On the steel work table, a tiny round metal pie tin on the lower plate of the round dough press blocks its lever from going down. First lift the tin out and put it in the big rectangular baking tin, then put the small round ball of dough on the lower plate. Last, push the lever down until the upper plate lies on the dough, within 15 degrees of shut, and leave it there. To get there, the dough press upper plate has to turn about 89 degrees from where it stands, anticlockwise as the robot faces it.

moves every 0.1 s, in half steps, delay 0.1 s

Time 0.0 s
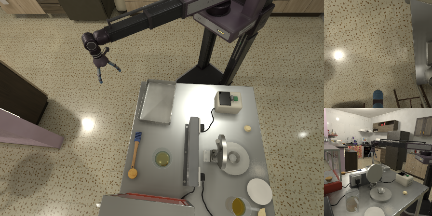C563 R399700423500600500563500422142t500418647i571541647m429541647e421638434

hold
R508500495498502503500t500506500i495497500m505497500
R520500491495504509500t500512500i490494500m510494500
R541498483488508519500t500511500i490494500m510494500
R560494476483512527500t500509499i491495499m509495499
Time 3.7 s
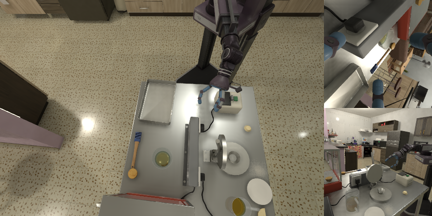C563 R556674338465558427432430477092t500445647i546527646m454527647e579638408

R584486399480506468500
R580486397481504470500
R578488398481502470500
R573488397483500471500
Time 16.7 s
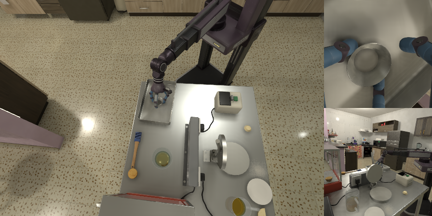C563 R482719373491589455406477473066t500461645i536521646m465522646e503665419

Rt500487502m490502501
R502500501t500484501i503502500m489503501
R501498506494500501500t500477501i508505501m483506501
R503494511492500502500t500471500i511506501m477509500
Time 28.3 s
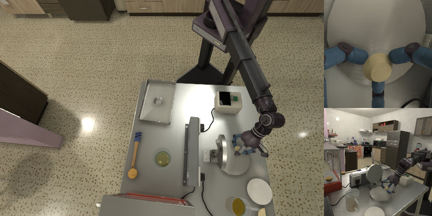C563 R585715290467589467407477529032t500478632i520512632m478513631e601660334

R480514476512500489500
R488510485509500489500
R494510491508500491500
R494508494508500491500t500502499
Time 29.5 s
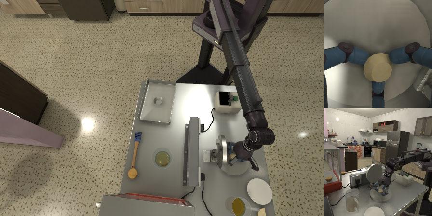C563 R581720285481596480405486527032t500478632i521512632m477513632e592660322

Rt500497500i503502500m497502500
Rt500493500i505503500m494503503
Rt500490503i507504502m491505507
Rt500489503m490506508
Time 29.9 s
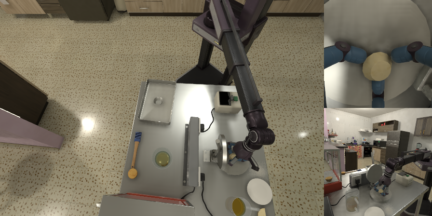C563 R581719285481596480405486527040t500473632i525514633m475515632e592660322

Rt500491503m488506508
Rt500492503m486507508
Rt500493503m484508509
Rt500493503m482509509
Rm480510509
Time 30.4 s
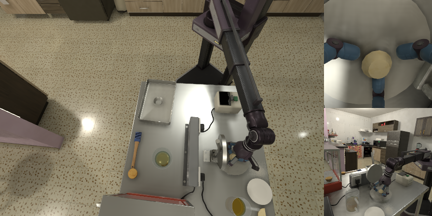C563 R581719286481596481405487527048t500466633i529517634m476515634e592660322

Rm478511509
Rm476512509
Rt500495502m474513509
Rm473513510
Rt500496502m472514509
Rt500497502m471514509
Rt500497501m469514508
Rt500498501m468514508
Rm467514508
Rt500499500
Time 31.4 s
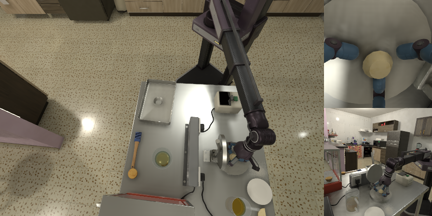C563 R581719285481596481405486527049t500465633i529517634m476516634e592660321

Rm466514507
Rm465514507
Rt500500499m464514507
Rt500501500m464514507
Rm463514506
Rt500501502
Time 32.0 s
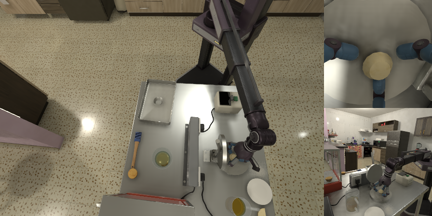C563 R582719285480596482405486527049t500466632i529517634m475516634e593660321

R496502502t500500502m463514506
Rt500500503m463513507
Rm464512506
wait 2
R494498501t500499503m465510507
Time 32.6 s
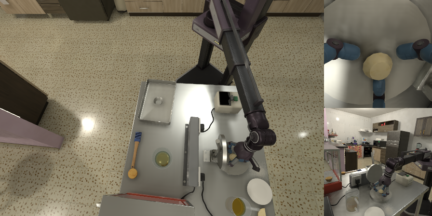C563 R582719285481596481405486527051t500467633i529517634m471518633e592660321

R494486501e497482512
R494466501t500498503m466509507e499466513
R496448502e500452514
R498436503t500500499m479506502e500444514
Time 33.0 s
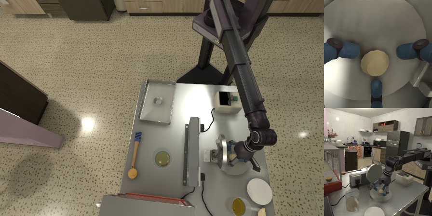C563 R581715285481596482405486527070t500466636i529517634m444525641e592656321

R499434502m512497499e503442511
R499442502m527492496e500444504
R500462500m527492495e500462500
Rm517494495
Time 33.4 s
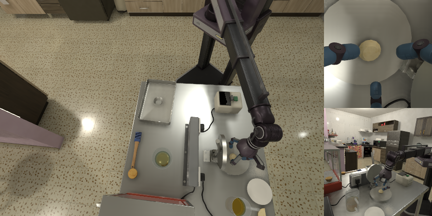C563 R581705285481596480405486527057t500466635i529517634m463520638e592646322

hold
Rt500501499
Rt500500501
R500498500t500500501
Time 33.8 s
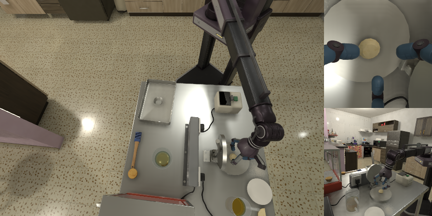C563 R581705285481596480405486527052t500466635i529517634m470517635e592646322

Rt500499500i500500499m501500499
R503498502498500503500t500505497i495497498m506497497
R507496507494500506500t500511497i490494498m510494497
R513490517488498511500t500511498i490494499m510494498
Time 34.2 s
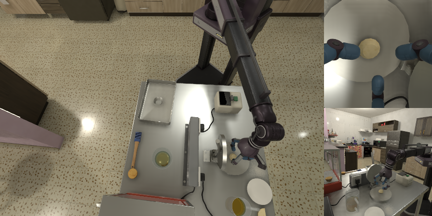C563 R581705286479596479405485527042t500471633i525514633m475514633e593646323

R519482526483498516500i490494500m510495500
R520474536477494521500t500504500i490494500m510494500
R519466542473492525500t500505500i495497500m504498500
R511462547471486527500t500509500i495497500m505497500
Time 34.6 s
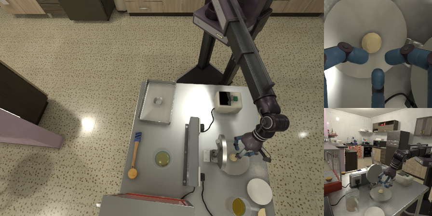C563 R584701291470589467406478527019t500479633i514508633m486508633e601645336

R503458549470482526500t500501499i497498498m503498498
R489456548471478524500t500504496i490494493m511494493
R478454547470474522500t500503500i499500500m501499500
R469452547470472522500t500503499i497498498m503499499
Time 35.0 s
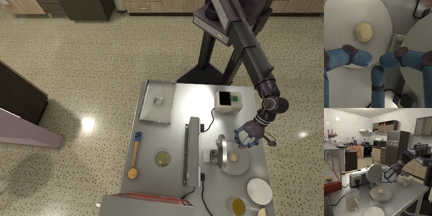C563 R583693298463577448407468520006t500485630i507504629m492504629e603645355

R463450545471472520500t500507497i493496495m507496495
R458448542471472517500t500499501i502501502m499501502
R450448539469472516500t500499503i505503504m496502504
R441446534470470514500t500498503i505504504m495503503
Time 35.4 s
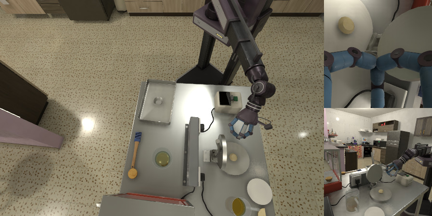C563 R576684305466562430408461510006t500487632i509504631m491505631e595646373

R434444530468470513500m497502501
R422440520469470512500
R411440511469470509500
R406444500471472508500
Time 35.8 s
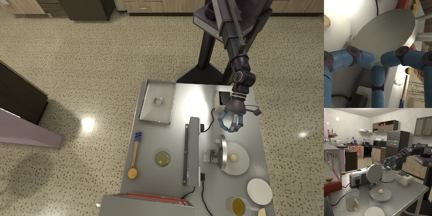C563 R564674309476546414410456501010t500487633i511506633m489506632e579645386

R411452492475474506500
R417458486478478505500
R422460482479480503500
R427460478479482503500
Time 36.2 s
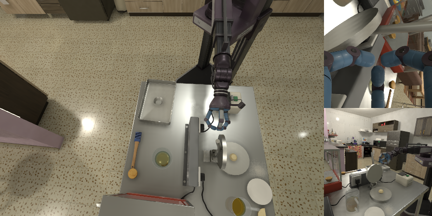C563 R549666306488533406412453495010t500487633i511506633m489506632e561645389

R430460476479482503500
R432460465479482503500
R430456450477480502500
R433454433477480500500
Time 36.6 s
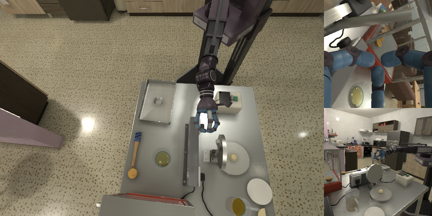C563 R537659301498522402413451491010t500487633i511506633m489506632e546645384

R449460419479484499500
R469472417486490500500
R488484429
R497490448496498500500
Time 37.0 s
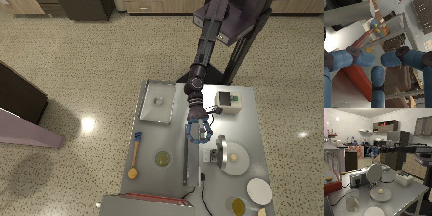C563 R531653288505513401414450489010t500487633i511506633m489506632e536645374

R501494472
hold
hold
R500500500
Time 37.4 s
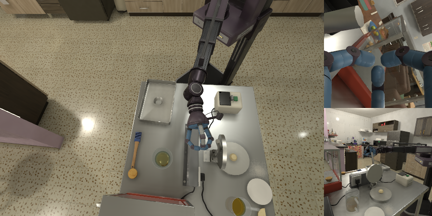C563 R531653283506512401414450489010t500487633i511506633m489506632e535645368

hold
R503500499
R515496498497500501500
R533492497496502500500
R553488495493504500500
R573486496493506500500
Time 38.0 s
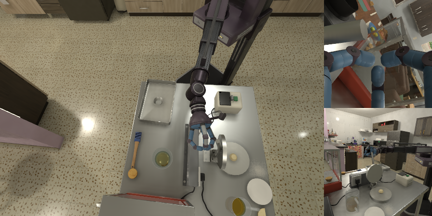C563 R535651283505510401414450491010t500487633i511506633m489506632e539645368

R599490493494508499500
R614496491498510499500
R604504492501508498500
R583508495503508499500
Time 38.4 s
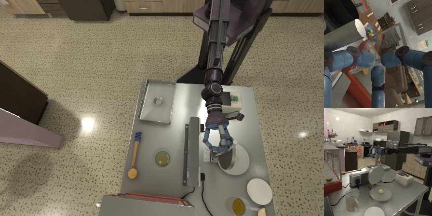C563 R550650282501508400413450495010t500487632i511506633m489506632e552645367

R568512497504506500500
R564514500507506500500
R560516497507506500500
R555518499508506498500
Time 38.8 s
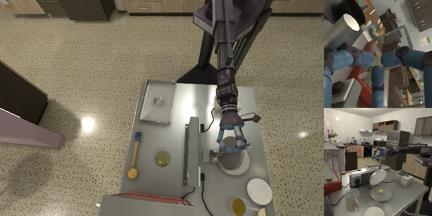C563 R564653281497512401413450497010t500487632i511506633m489506632e569645367

R552520499510504499500
R550522498510504499500
R553524498512506500500
R570538497518508497500
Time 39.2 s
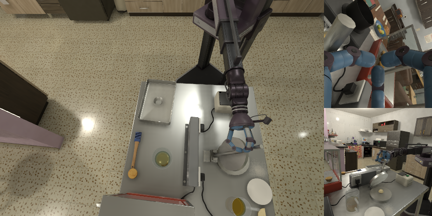C563 R573657281494518402413451496010t500487632i511506633m489506632e578645366

R589556496528510496500
R599572496535510496500t500499501
R597580495541512495500
R588584495544510494500
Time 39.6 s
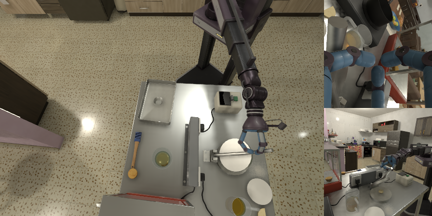C563 R589668280489536407412454492010t500487633i511506633m489507632e594645362

R576586495546510493500
R563582494546508493500
R551576494545506492500
R538566495539506494500
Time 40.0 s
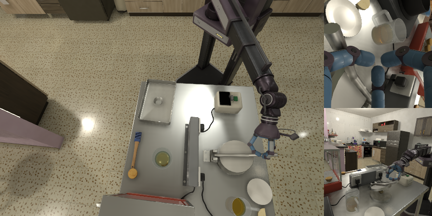C563 R600681280487557419410459486010t500487633i511506633m489507632e604645356

R527554498535504493500t500500499
R518542497528504494500
R514532497522502495500
R508526498518502497500
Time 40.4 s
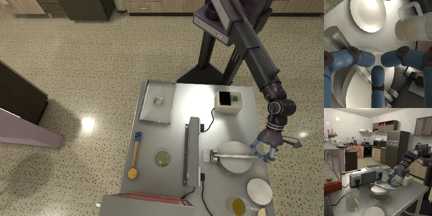C563 R605691280487574434408466481010t500487632i511506633m489507632e609645345

R507520500515500498500
R506518499513500498500t500499501
R505516496511500497500t500498502
R505514496508502498500
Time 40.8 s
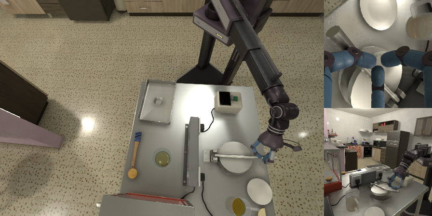C563 R606694280488579440407470478009t500489631i511506633m489507632e609645341

R502512497508502498500t500497503
R502510497507500500500
R502508497507500500500t500496503
R502506497
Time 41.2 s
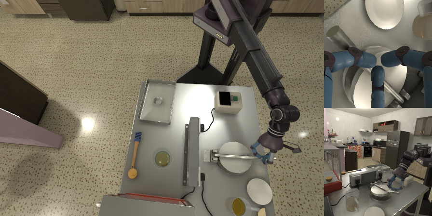C563 R606696280489582443407472477009t500489632i511506633m489507632e609646339

Rt500495503
hold
Rt500494503
hold
Rt500494503
R503496499496500502500
R505490503491500504500t500492503i502501500m498501500
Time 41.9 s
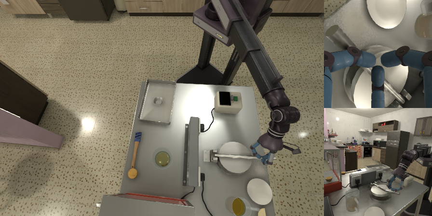C563 R606696280489583445407473477010t500488632i511506633m489507632e609646338

R507480511482498506500t500485503i507504500m494504500
R508470521475496506500t500479502i511506500m489506500
R507458537470490507500t500475499i514508500m486508500
R507450554465486507500t500488503i516509507m484509507
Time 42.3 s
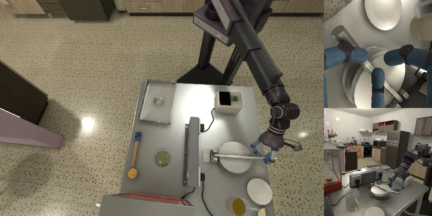C563 R607693282489577437408468478033t500470635i519511632m481511632e611646348

R510446567464480506500t500493509i516510513m484509513
R513448574466476502500t500496510
R513452574470476503500t500497507
R510458567476476501500t500496504
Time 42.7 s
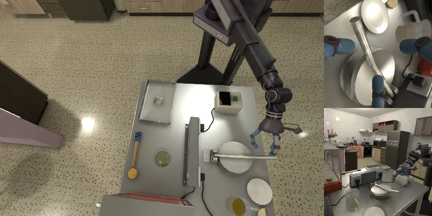C563 R609684293495562422412461474069t500457644i537522645m464521644e608646368

R508468555481480500500t500500501
R505478541487486499500t500501499
R504486524491492499500
hold
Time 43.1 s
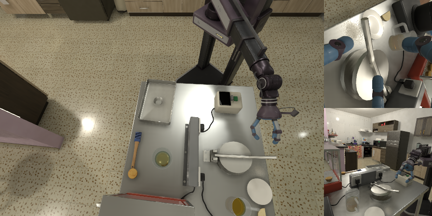C563 R611678302504553415415458469070t500457646i537522645m463521645e605646379

R501498503
hold
hold
hold
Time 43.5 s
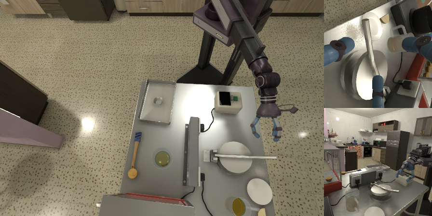C563 R611678303505552415415457469069t500458645i537522645m463521645e605646380

hold
hold
hold
hold
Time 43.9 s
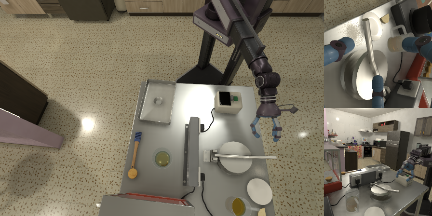C563 R611678303505552415415457469069t500458645i537522645m463521645e605646380

hold
hold
hold
hold
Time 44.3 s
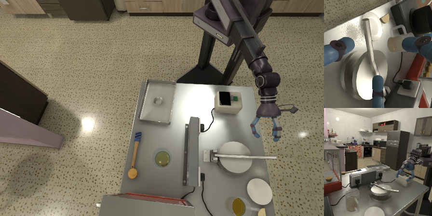C563 R611678303505552415415457469069t500458645i537522645m463521645e605646380

done
